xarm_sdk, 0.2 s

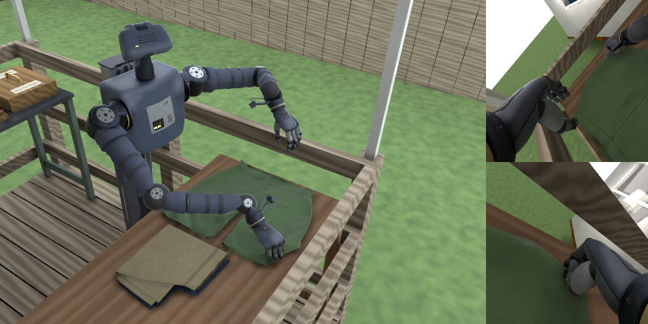R 727 -39 14, 26 -3 -97, 96 -13 26, 0, tips 21 44 80, 18 48 125, 6 44 75, -10 40 66, -22 38 60. L 516 272 245, 9 -2 -100, -97 25 -9, 50, tips 15 -14 124, 21 -79 125, 4 -80 126, -12 -80 122, -27 -81 109. Base. Camera 1308 -970 1224, -51 63 -59, 77 64 2
right.set_servo_cartesian([727.1, -39.5, 14.4, 165.0, -0.2, 82.6])
right.set_gripper_position(0)
right.move_thumb(21.2, 44.0, 80.2)
right.move_index(17.5, 48.2, 124.7)
right.move_middle(6.0, 43.5, 74.5)
right.move_ring(-10.0, 40.4, 66.0)
right.move_little(-22.1, 38.4, 59.9)
left.set_servo_cartesian([515.7, 271.7, 245.5, -174.9, -0.2, -104.3])
left.set_gripper_position(444)
left.move_thumb(14.9, -14.4, 124.1)
left.move_index(20.8, -79.3, 125.3)
left.move_middle(3.9, -79.8, 125.6)
left.move_ring(-12.4, -80.0, 122.0)
left.move_little(-27.5, -81.2, 108.8)
base.move(0.0, 0.0, 0.0)

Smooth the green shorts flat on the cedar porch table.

right.set_servo_cartesian([732.8, -40.7, 13.3, 165.0, -0.2, 82.6])
right.move_thumb(21.2, 44.0, 80.0)
right.move_index(16.5, 47.4, 124.8)
right.move_middle(6.0, 43.1, 74.1)
right.move_ring(-10.0, 40.6, 66.0)
right.move_little(-22.0, 38.4, 59.8)
left.set_servo_cartesian([515.9, 271.7, 245.4, -174.9, -0.2, -104.3])
left.set_gripper_position(445)
left.move_thumb(15.0, -14.2, 124.1)
left.move_index(20.8, -78.8, 125.3)
left.move_middle(3.9, -79.1, 125.6)
left.move_ring(-12.4, -80.1, 122.1)
base.move(0.1, 0.0, 0.0)
